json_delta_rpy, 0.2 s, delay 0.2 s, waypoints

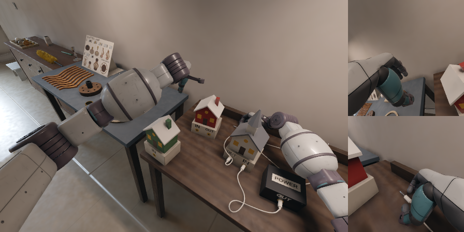R 798 -447 16, 13 48 -87, 97 -25 0, 23, tips 24 28 133, 25 89 135, 9 54 93. L 857 -102 301, 41 -1 -91, -88 26 -40, 61, tips 21 -17 153, 30 -98 155, 6 -98 154. Base. Camera 135 -6 701, 76 -6 -64, -8 -100 0

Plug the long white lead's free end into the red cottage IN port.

{"right": {"position": {"x": 0.0, "y": 0.0, "z": -10.0}, "rotation": {"roll": 0.1, "pitch": 0.1, "yaw": -0.8}, "grip": 0.19, "thumb": {"thumb_x": 0.1, "thumb_y": 0.0, "thumb_z": 0.0}, "index": {"index_x": -0.1, "index_y": -0.5, "index_z": 0.0}, "middle": {"middle_x": 0.0, "middle_y": -0.4, "middle_z": 0.0}}, "left": {"position": {"x": 0.5, "y": 0.1, "z": -0.3}, "thumb": {"thumb_x": 0.2, "thumb_y": 0.0, "thumb_z": 0.1}, "index": {"index_x": 0.0, "index_y": -0.2, "index_z": 0.0}, "middle": {"middle_x": 0.1, "middle_y": 0.7, "middle_z": 0.0}}, "base": {"forward": -0.1, "left": -0.2, "turn_left": 0.0}}
